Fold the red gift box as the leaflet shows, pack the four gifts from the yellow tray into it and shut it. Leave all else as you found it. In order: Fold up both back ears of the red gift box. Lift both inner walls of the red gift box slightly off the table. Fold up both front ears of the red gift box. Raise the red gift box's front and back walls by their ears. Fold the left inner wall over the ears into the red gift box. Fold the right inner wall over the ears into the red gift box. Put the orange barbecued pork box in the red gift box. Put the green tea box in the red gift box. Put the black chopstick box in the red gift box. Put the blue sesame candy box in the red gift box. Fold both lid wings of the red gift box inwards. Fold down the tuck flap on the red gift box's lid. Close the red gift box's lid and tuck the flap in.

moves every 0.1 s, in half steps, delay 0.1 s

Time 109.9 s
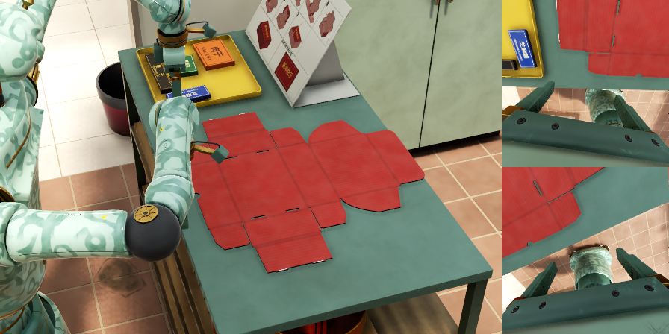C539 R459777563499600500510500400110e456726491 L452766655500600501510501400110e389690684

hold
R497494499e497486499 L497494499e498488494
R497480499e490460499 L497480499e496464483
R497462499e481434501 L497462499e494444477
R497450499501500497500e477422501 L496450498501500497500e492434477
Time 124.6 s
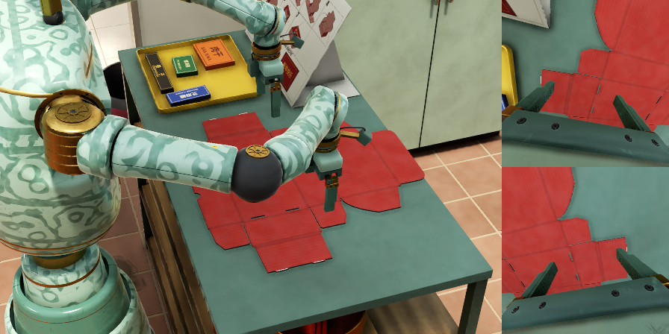C539 R530783581498600507529507405110e497715514 L506782666502600493529492405110e441717702

hold
hold
hold
hold
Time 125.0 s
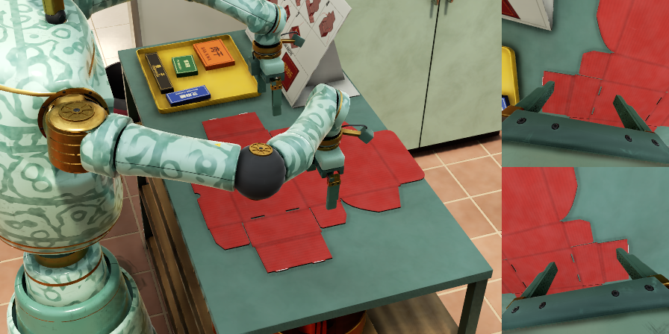C539 R530782583498600507529508405110e499715516 L506782667502600493529492405110e441717703

hold
hold
hold
R511532502 L512530504
R524566503500500500470 L527560508500500500470
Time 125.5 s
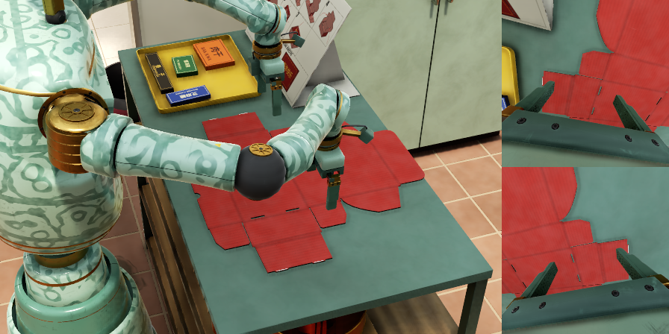C539 R531783583498600507529508405110e498715515 L506782667502600493529492405110e441717703

R529582504 L533576509
R529574504 L533568509
R516546502 L518542505
R504516499 L506514501
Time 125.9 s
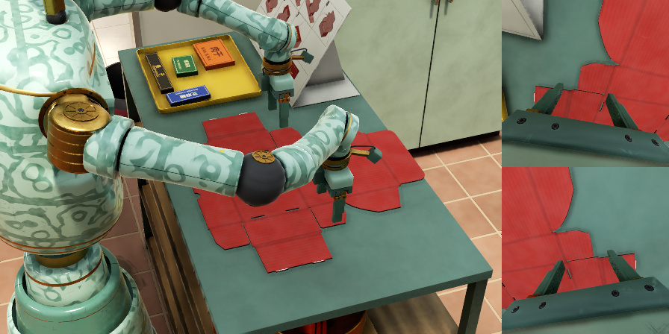C539 R536797583497600507529508405080e498724522 L512796669501600492529492405080e445725697

hold
R500500500499500498470 L499498498502502499470
hold
L500500500500500500500
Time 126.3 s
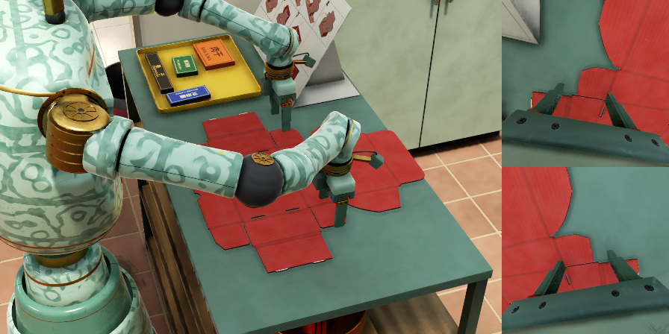C539 R537800583498600507529507405065e498725522 L513798669502600493529493404062e446726696

hold
hold
hold
R498522504500498500500 L499522496
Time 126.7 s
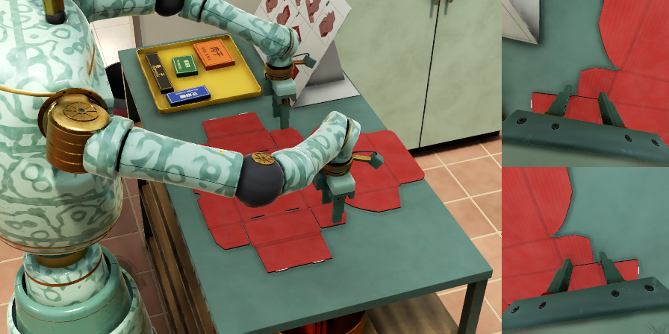C539 R537800583498600507529507405050e498725523 L513798669502600493529493404050e446726696

R497542507500496500500 L502544492500502500500
R497544507 L501544494
R499528503 L499528498
R497514499 L499512498
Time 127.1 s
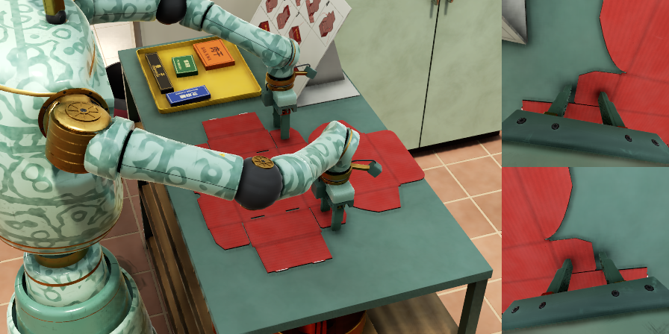C539 R537807585497600507531507405050e497729525 L513806668502600493528493404050e446730693

hold
hold
R493506512 L502508484
R491508523 L504508473
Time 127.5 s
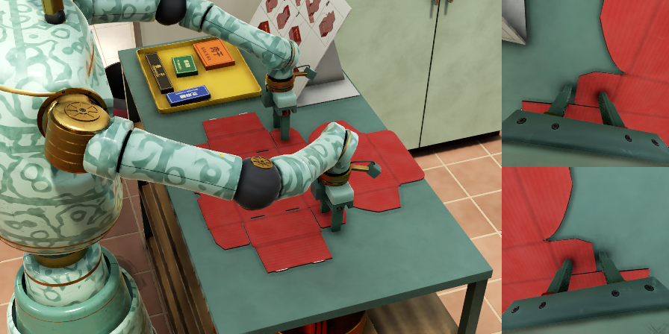C539 R537808585498600506531506405050e497730526 L513806668502600494528494404050e447730693

R489508524 L506508472
R492506517 L503506483
R495498511 L502498489
R495488511 L502488489
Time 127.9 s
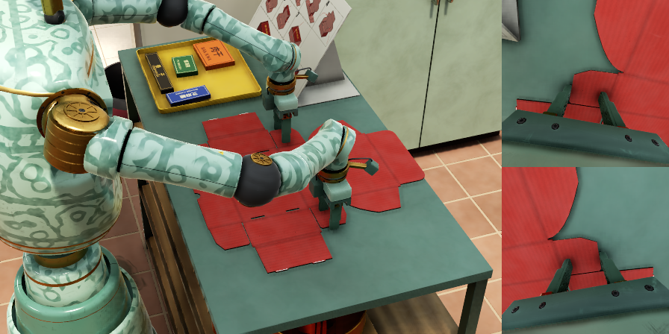C539 R536808587499600504531505405051e497730528 L514806666501600495528495404051e448731691

R494470513500500500500 L503470486500502500500
R492454520492500496500 L502456482509502503500
R487452528478500493500 L504452471523500506500
R488458529473500492500 L506458469527500508500
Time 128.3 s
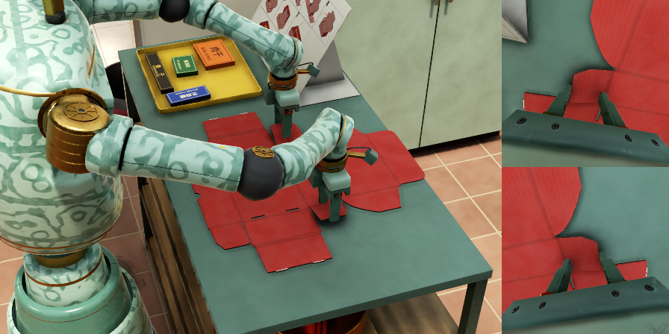C539 R536801588501600498530498405051e498727529 L514800664499600502528502404051e449727691

R499478498509498503500 L498478501489502498500
R511502462553498518500 L488502537444502484500
R512526461578498527500 L488524539420500477500
R504536485583498527500 L497534517418498475500
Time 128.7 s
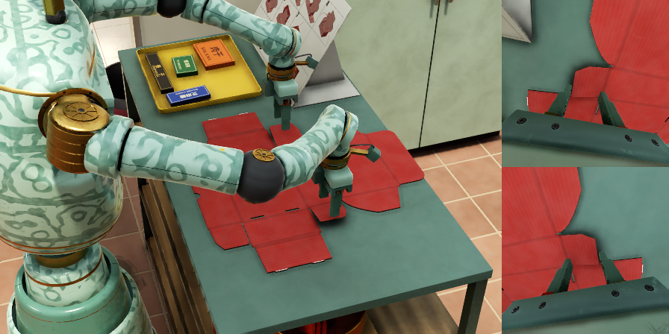C539 R536799585495599513531514406050e498725525 L513797667503599486527485405050e447726694

R498528508560500518500 L504526495442498481500
R496504522532502508500 L509504477471498488500
R489470531e503490498 L508470468489500495500e501490502
R487450531 L508450468e509472506
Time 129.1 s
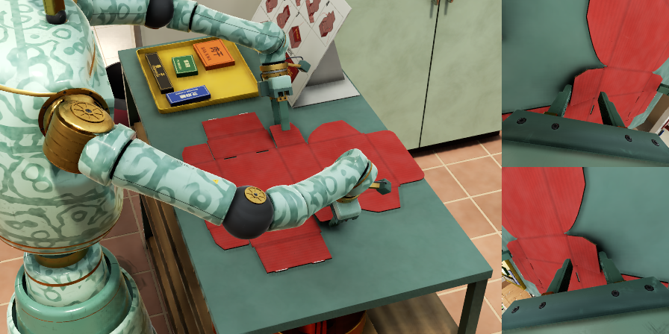C539 R536802588484587547527549417050e493736514 L514801664513587453524451416050e437737701

R486446536496500498500 L509446463503500501500
R484458542491500497494 L510458457509500503494
R485470546485500496500 L512470453518500505500
R483482547481500493490 L516482451521500506493
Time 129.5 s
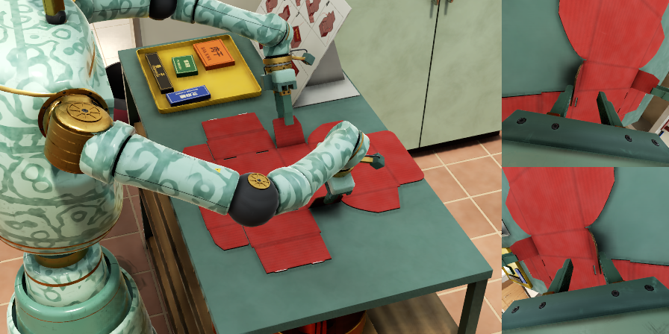C539 R533792596486589543528545415044e496731516 L516791657513589457525455414044e440731701

R481496551481500493500 L515496447518500505500
R481508551485500496494 L513508448515500504494
R481520551491500497500 L513522448509500503500
R483530550496500498500 L513530451506500501500
